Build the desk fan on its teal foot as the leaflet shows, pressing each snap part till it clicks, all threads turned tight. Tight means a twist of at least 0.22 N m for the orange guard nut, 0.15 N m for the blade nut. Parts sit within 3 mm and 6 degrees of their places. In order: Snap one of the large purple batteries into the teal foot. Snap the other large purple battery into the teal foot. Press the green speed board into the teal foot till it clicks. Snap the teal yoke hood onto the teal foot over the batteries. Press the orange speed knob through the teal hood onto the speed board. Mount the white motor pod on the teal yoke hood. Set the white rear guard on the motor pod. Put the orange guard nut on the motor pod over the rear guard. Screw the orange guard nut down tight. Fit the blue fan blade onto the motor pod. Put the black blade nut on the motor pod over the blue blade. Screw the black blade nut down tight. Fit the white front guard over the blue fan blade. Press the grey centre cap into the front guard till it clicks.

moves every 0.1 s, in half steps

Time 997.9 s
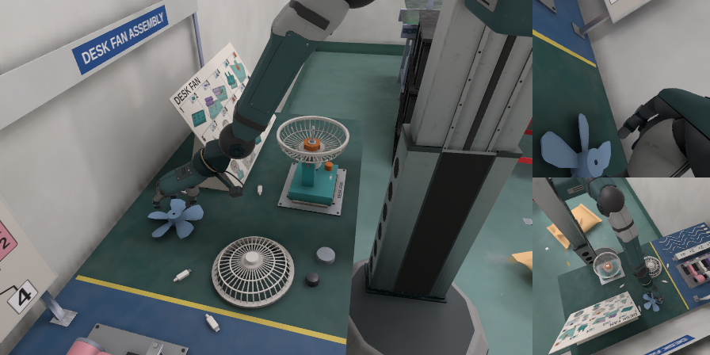C539 R437636398469593520408476469034t515513624i515580625m506544574e530521401

R503502503456536497500
R503502503458536498500
R505502503458536498500
R505504503456536497500
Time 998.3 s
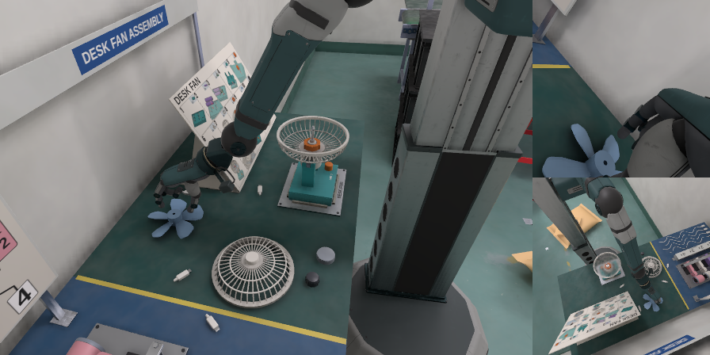C539 R438637398474596496403474504034t515513624i515580625m506544574e530521403

R504504502458536498500
R505504503456536500500
R505504503456538500500
R505504503456536497500
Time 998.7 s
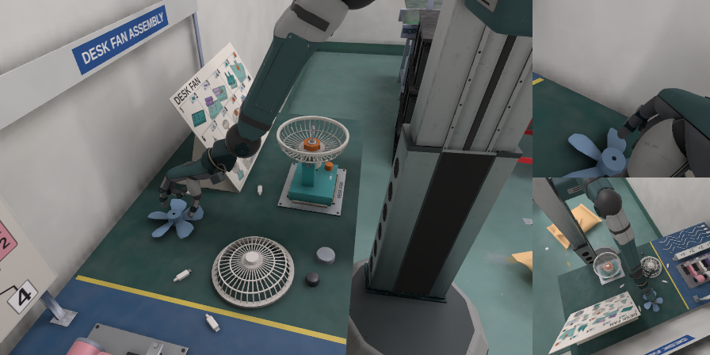C539 R439638397471592472409483537034t515513624i515580625m506544574e530522404

R505504503458536498500
R505506503458536498500
R505506503460534499500
R504504502474522500500
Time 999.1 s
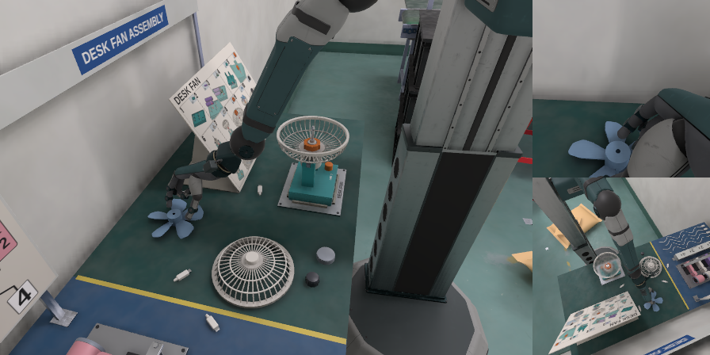C539 R440638397463581454422499562034t515513624i515580625m506544574e530523405

hold
hold
hold
R497490500517484499500t500504500i500497500
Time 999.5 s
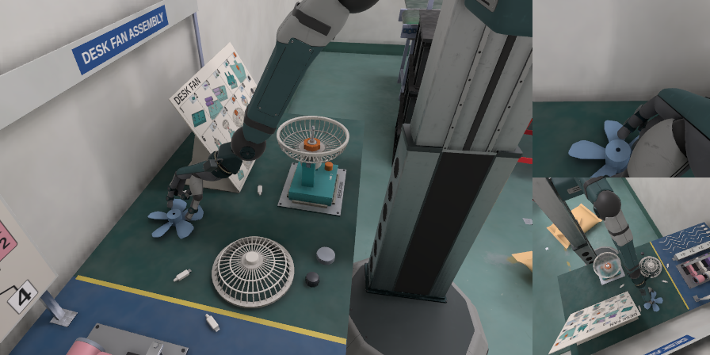C539 R440638397463581454422499562033t515514624i515580625m506544574e530524405

R494482499536470499500t501511499i501490499m500500498
R493480498541464500500t500505500i500495500m500500499
R495482497541464500500t500498500i500501500m500500501
R495484497541464500500m500500501
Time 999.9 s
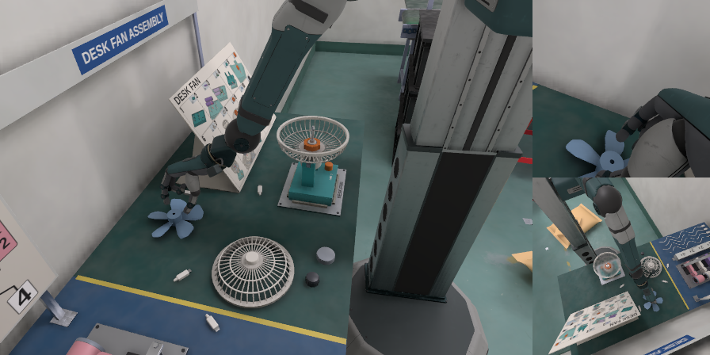C539 R439635397472592473408483536027t515518624i515576625m506544574e529519404

R495488497542464502500
R496492495542464502500
R496496495543464499500
R495498497541464500500
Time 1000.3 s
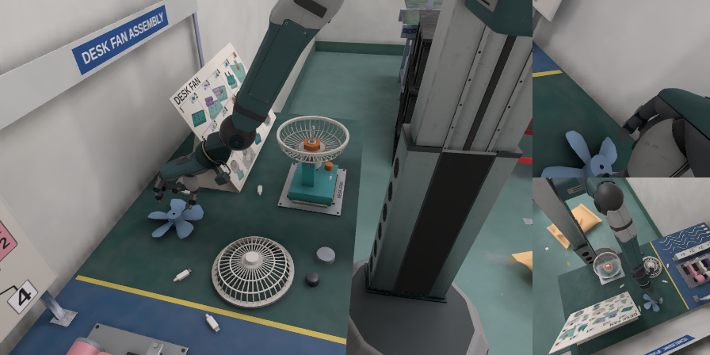C539 R438633398476597496403476503030t515516624i515577625m506544574e528517403

R495498497542464502500
R496500495542464502500
R498500494542464502500
R499502496542464502500
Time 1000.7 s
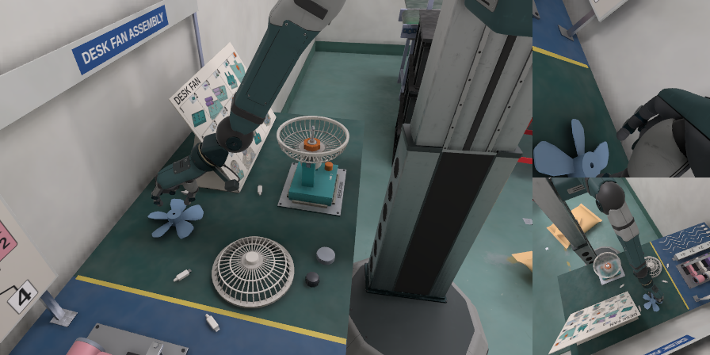C539 R437633398472594520407478469030t515516624i515577625m506544574e529517402

R499502498542464502500
R499504498541466503500
R499504498541466503500
R499506498542464502500
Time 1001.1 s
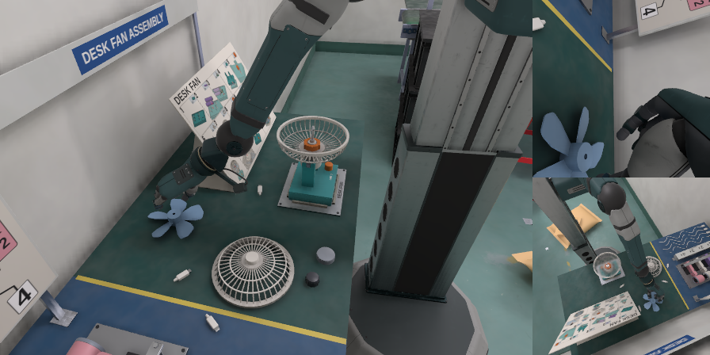C539 R436634398461583540420491441030t515516624i515577625m506544574e529518400

R499506498542464502500
R499506498541466503500
R499506498539468504500
R500504500525480503500
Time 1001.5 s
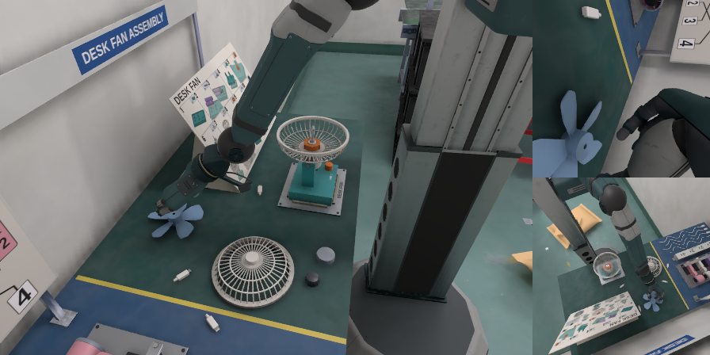C539 R435635398448569551436509423030t515516624i515577625m506544574e530521399

hold
hold
R500500500500500500500
hold
R500500500497502500500t500497500i500503500
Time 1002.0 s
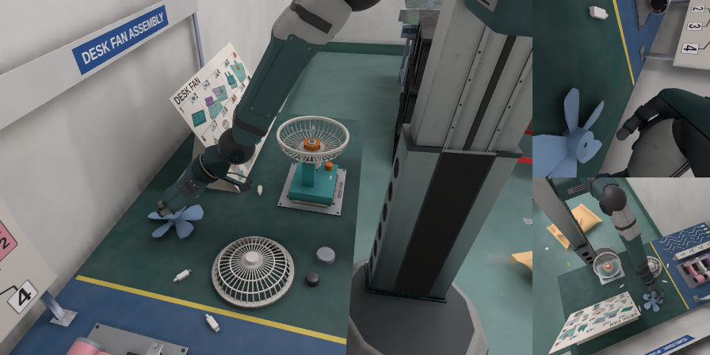C539 R435635398448568552437510423030t515516624i515577625m506544574e530521399

R500500500483514498500
R501500502466528496500t500498500
R501498502459534497500
R503500500456536497500
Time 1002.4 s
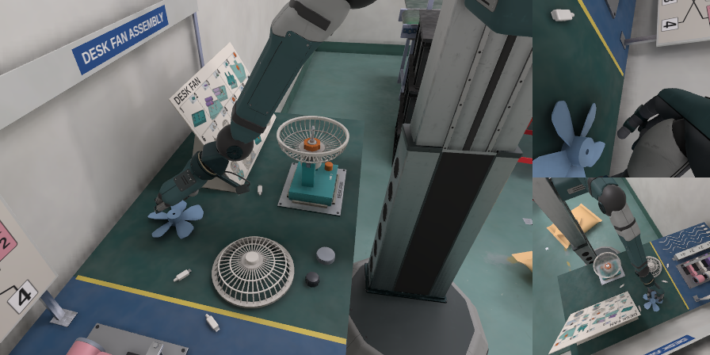C539 R436635398459581543423495436033t515513624i515580625m506544574e530521399

R503500500456536497500
R501502502458536498500
R501502502458536498500
R504502502458536498500
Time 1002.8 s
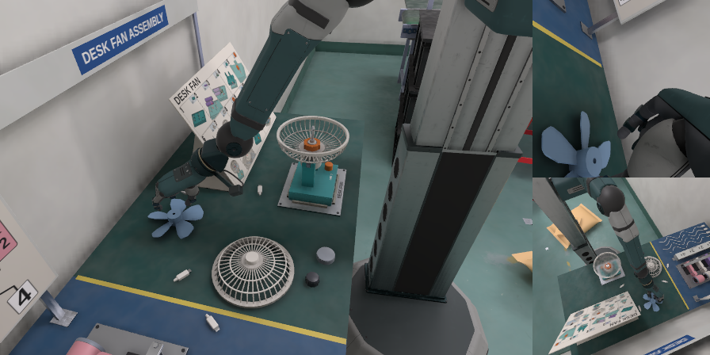C539 R437636398470593524409480464033t515513624i515580625m506544574e529521401

R503502503459536497500
R503502503459534497500
R503502503459536500500
R503502503459536500500
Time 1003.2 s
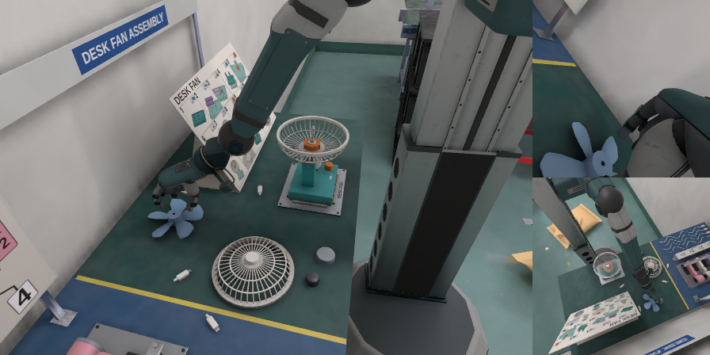C539 R437636398475597501403475497033t515513624i515580625m506544574e529521403

R505504503458536498500
R505504503458536498500
R505504503459536500500
R505506503459536500500
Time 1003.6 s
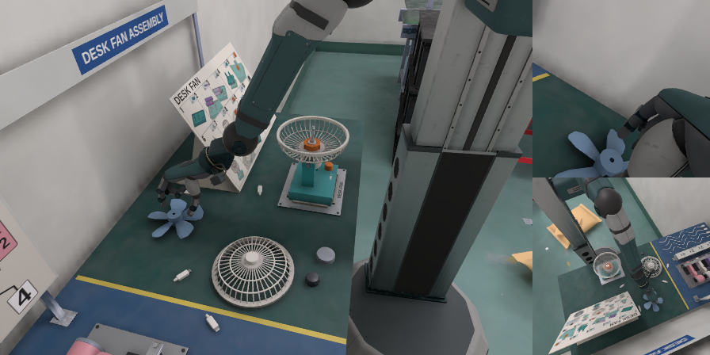C539 R438637397474594477407481530033t515513624i515580625m506544574e530521404

R505506503459536500500
R505504503459536500500
R507506502459536500500
R507506502462534500500
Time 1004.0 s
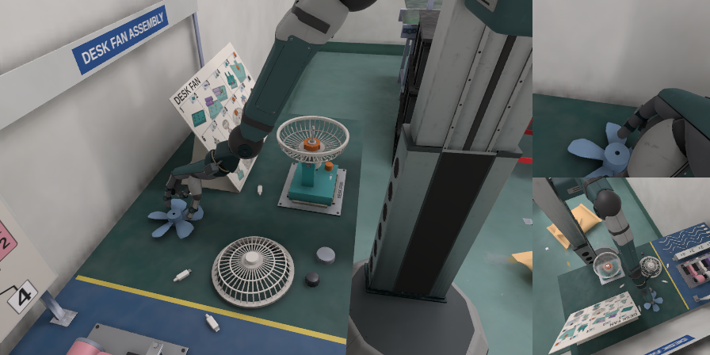C539 R439638397465584457418496558033t515513624i515580625m506544574e530523405

R504504502474522500500
hold
hold
hold
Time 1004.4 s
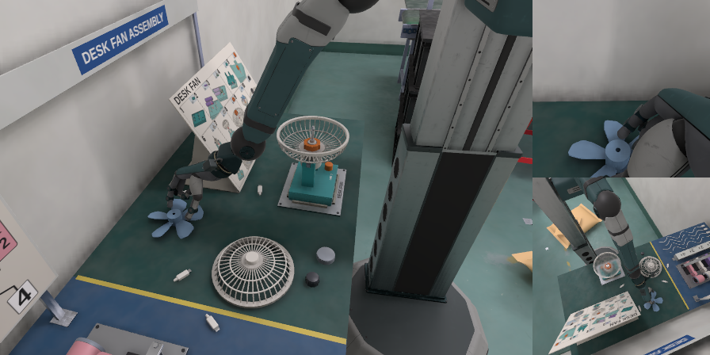C539 R440638397462580454422500563033t515513624i515580625m506544574e530524405

R483506511
R469514522501502502500
R478526518
R491532508
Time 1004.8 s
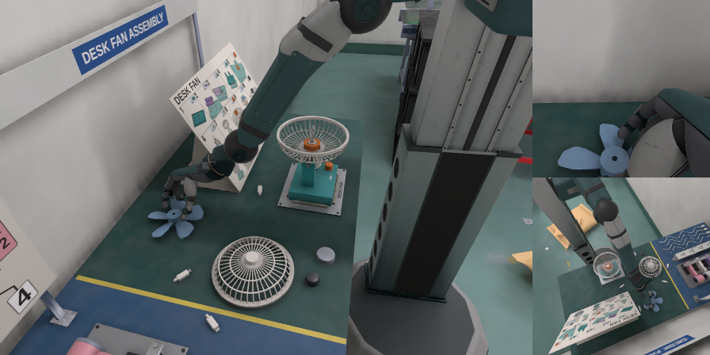C539 R435642400462580454423500564033t515513624i515580625m506544574e534532406

R500522503500500500500
R501508502
R500500503
hold
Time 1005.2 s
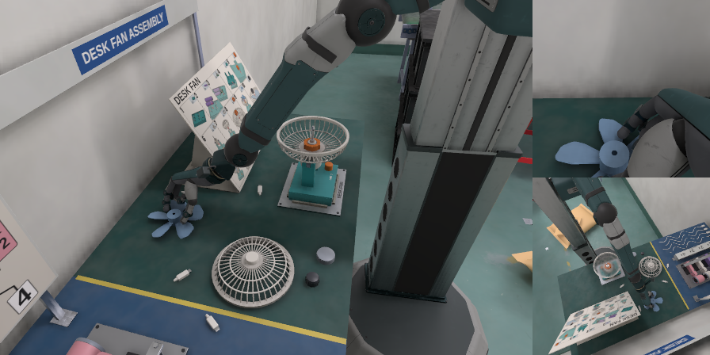C539 R435644400462580454423500564033t515513624i515580625m506544574e536537406

Rt500507500i499494500
Rt500513500i499488500
Rt500512500i500488500
Rt500510500i500490500
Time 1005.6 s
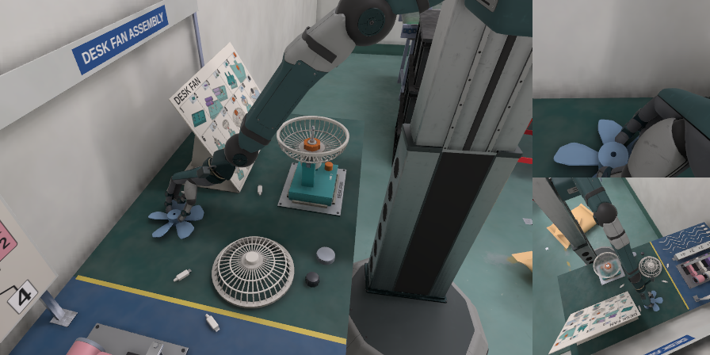C539 R435644400462580454423500564017t515524624i515569625m506544574e536537406

Rt501501500i501497500
Rt501504499i501494499m500500498
Rt501508497i502491497m500500497
Rt500509498m500500497
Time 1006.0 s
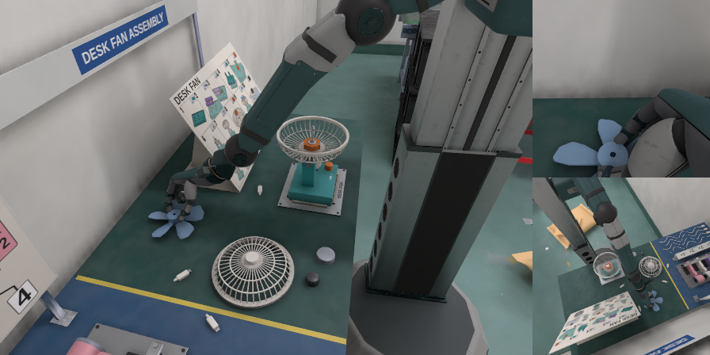C539 R435644400462580454423500564016t515524624i516568625m506544572e536537406

R500498500t500511498i501490498m500500497
R500486500m500500497
R500472500t501511498m500500497
R500464500m500500497
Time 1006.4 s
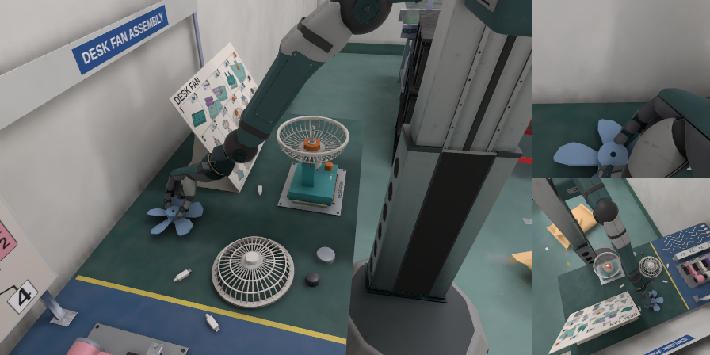C539 R435641400461580454423499564016t515525624i515568625m506544568e534532406

R501462502
R500474500t501510498m500500497
hold
Rm500500497
hold
